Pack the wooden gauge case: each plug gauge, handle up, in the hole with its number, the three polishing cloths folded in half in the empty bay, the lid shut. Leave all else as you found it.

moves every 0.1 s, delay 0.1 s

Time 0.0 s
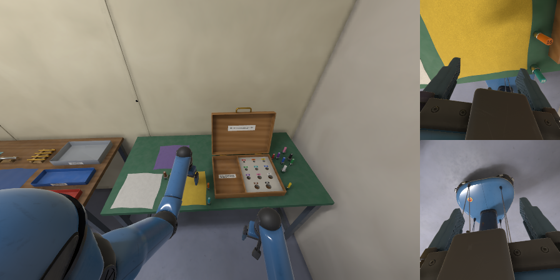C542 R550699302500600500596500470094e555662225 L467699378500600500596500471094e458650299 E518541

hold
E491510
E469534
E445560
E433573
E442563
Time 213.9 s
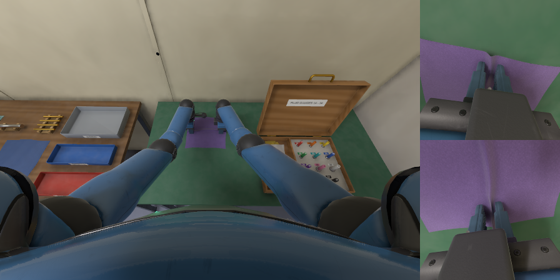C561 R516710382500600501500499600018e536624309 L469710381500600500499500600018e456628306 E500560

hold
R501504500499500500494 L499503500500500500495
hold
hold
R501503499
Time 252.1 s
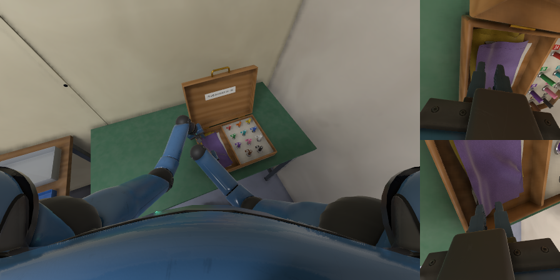C562 R506708327533593514587465535018e540652259 L485710368534593514586463535021e453645282 E500560

R499472503498494505500 L484477485496500510500
R507481509500488502504 L482480483496500509500
R511486512502485500500 L481487480497501507500
R512488513503485499500 L479494478498502505503
R513488513503485498500 L477497476498502503500
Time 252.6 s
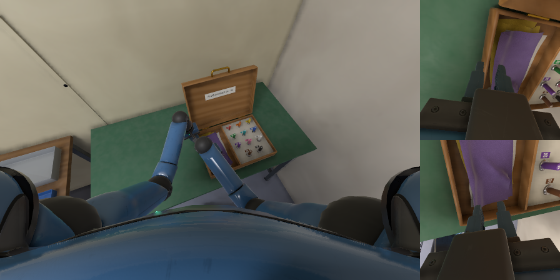C562 R509697332525595520579468553024e543653257 L475701358521597509591477536025e451649274 E500560

R513488513502484498500 L477498476499502502500
R512488513502484498500 L478498476499503503500
R512488513503485499503 L478498477499503503503
R513488513503485499500 L478499477499502503500
R513488513503485499504 L477499476499502503500
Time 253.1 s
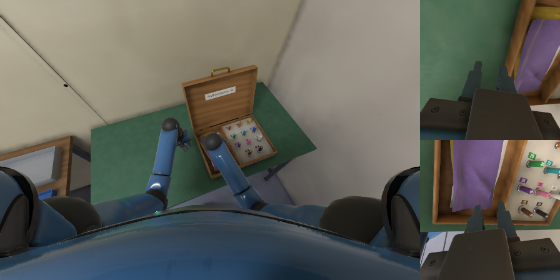C562 R516690339519593531559463572024e546654255 L462700345516598507593482532028e448653262 E500560

R512488513503485499500 L478498477499502503500
R512488513503484499500 L478497477499502502503
R512488513503484499500 L478498477499502502500
R512488513503485499500 L477498476499502503500
R512488513503485498500 L477498476499502503500
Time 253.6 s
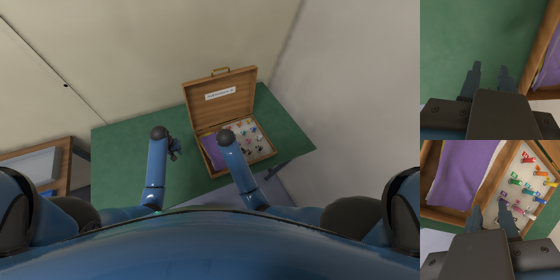C562 R523683347509591542532458585028e549654253 L449699331512599505595487528031e446655250 E500560

R512488513503485498503 L478498477499502503503
R512488512502485499500 L478498477499502503500
R512488512502485499504 L478498477499502503500
R511488513503484499500 L478498477499502503500
R511488513503484499505 L478498477499502503503
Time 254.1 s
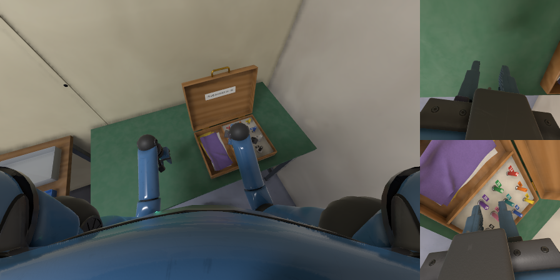C562 R529677354499589546507454588032e550654255 L438698319507600503596492525034e446655240 E500560

R512487512503485499500 L477498476499502503500
R512487512503485499500 L477498476499502503500
R511488512503485499500 L478498477499502503500
R511489511502485499500 L478498478499502503503
R510489510502486499503 L480498479499502503500
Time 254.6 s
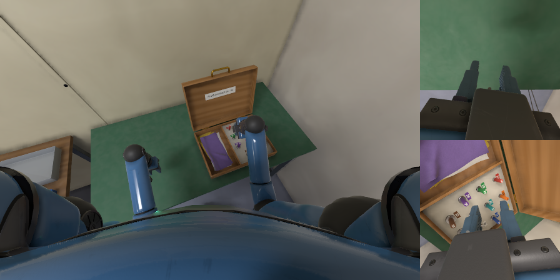C562 R535671361486586549480449584033e552653260 L426697306503600502598497521040e450654231 E500560

R509490509502488499500 L483498482499502502500
R507493507502491499500 L487498487499501502500
R505495505501494499500 L491499491
R502498502500497500500 L496500495
hold
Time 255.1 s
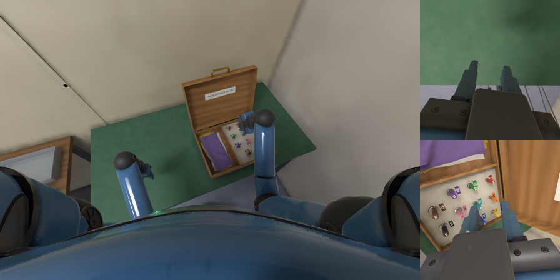C562 R539667364480585548467448579036e553652264 L419696299500600500598500520040e452654228 E500560

hold
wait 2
L499499500500501500500
L499499501
L500500501
hold
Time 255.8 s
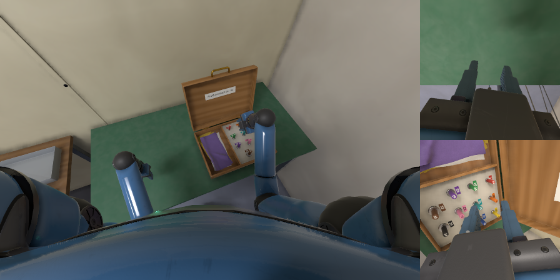C562 R539667364480585548467448579036e553653264 L419696300500600500598500519040e452654228 E500560

hold
hold
R499493504501500500500
R497486508501500500497
R495479513502500501500
R493473517503500501500
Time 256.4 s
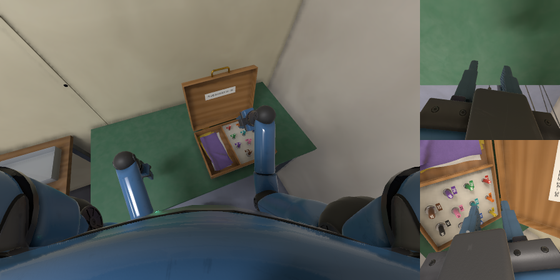C562 R537662367479584550468446578036e553651268 L419696300500600500598500519040e452654229 E500560

R492466521503500501500
R491461524503500502500
R490460525504500502500
R490460525504500501500
R490460525504500501500
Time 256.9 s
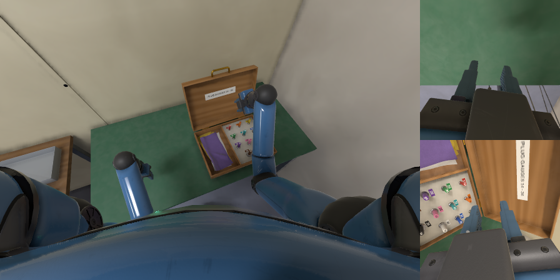C562 R532639381477580556469440574033e550644285 L419696300500600500598500519040e452654228 E500560

R490461526504500502496
R488466530
R486472534501500500495
R485482538499500499500
R484490541498501499500
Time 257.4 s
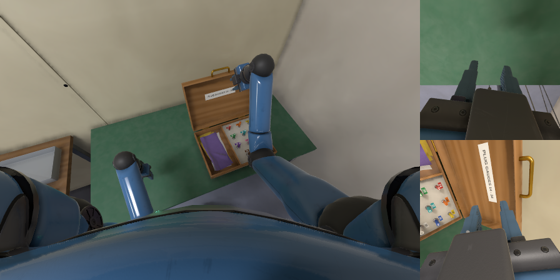C562 R524624400477579557470439573028e546631304 L419696300500600500598500519040e452654228 E500560

R483495542497501499500
R483497541497500498500
R485498538497500498500
R487498532497501499500
R490498524498501499497
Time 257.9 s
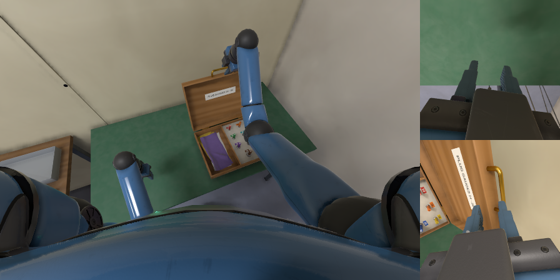C562 R516623419479583552469444577028e540612319 L419696299500600500598500519040e452654228 E500560

R494499516499500499497
R498500508500500500497
R500500502500500500497
hold
hold
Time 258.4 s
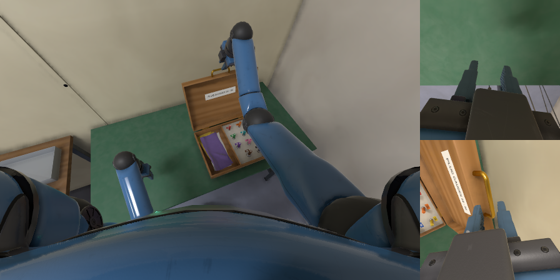C562 R514623424480584551468446578025e539606322 L419696300500600500598500519040e452654228 E500560

hold
hold
R499503502
R498506504
R498509505
R498511506501500500500
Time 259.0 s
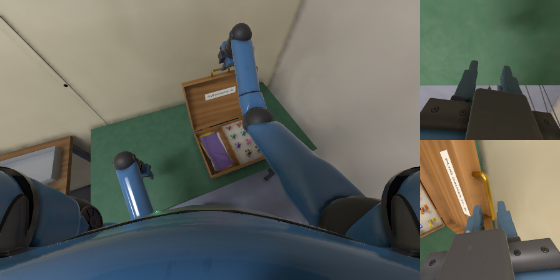C562 R513626426480584551468445578025e539605322 L419696300500600500598500519040e452654228 E500560

R497512507
R496513507
R496512507
R497512507500500501500
R498509506
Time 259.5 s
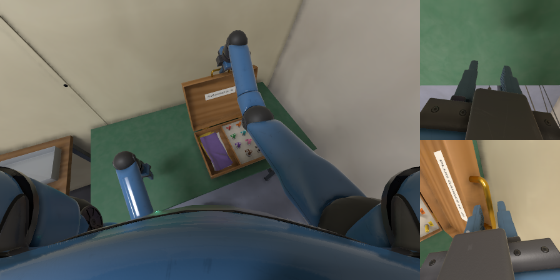C562 R512632429479583551469445577025e538603323 L419696300500600500598500519040e452654228 E500560

R499506504
R499503502
hold
hold
R500500499500500500496
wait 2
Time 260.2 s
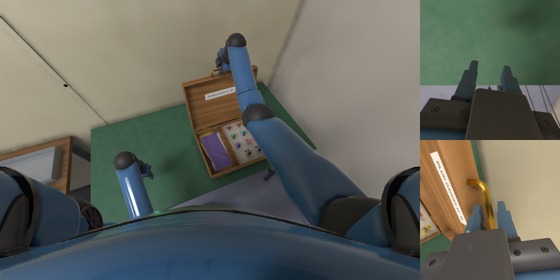C562 R511634430479583551469445577025e538602324 L419696300500600500598500519040e452654228 E500560

hold
R500500500500500500496
hold
R500499500500500500496
hold
